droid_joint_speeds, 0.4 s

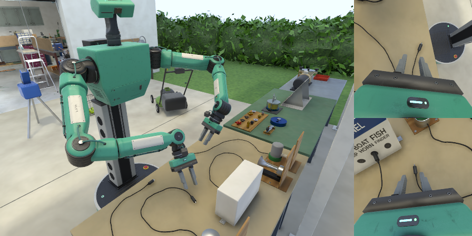R joints 57 25 -84 94 -158 83 93, 656 -109 59, 57 -19 -80, -34 -94 -1, 36. L joints 80 47 -108 97 -64 51 -76, 533 162 91, -19 -53 -83, -94 35 -1, 34. Torso joints 659. Base. Camera 1044 -608 696, -60 66 -45, 75 66 -2

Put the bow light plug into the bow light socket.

[0.00, 0.00, 0.00, 0.00, 0.00, 0.00, 0.00, 0.67, -0.01, 0.08, 0.01, 0.04, -0.01, 0.29, -0.44, 0.69, 0.000, 0.000, 0.000, 0.000]
